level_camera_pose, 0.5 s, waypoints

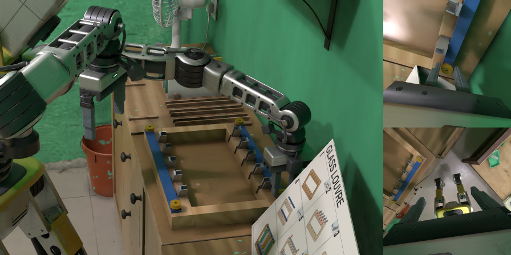R -147 615 1086, 0 100 0, -38 0 -92, 110. L 269 870 1224, 0 100 0, 95 0 32, 33. Base. Camera 941, 2 50 87, 100 -5 0
R463654522500600500462500408110 L567718556500600500595500532033 B500500500

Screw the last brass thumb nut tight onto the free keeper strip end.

L567718556500600500597500475000
